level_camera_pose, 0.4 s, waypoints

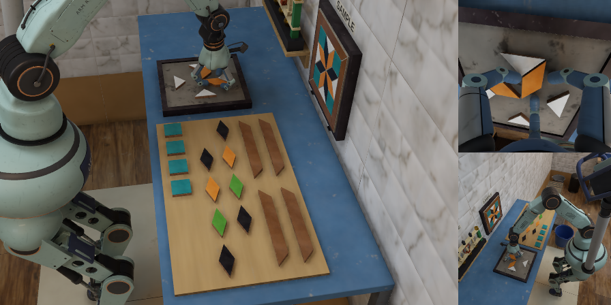R -32 977 1341, 3 99 14, -24 14 -96, 46, tips 0 -32 133, 27 15 133, -26 15 133. Base. Camera 1003, 1 69 73, 100 -1 0
R492744585503599514476514404046t500500500i500500500m500500500 B500500500

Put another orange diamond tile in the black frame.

R493739578503599513484513402046i499500500
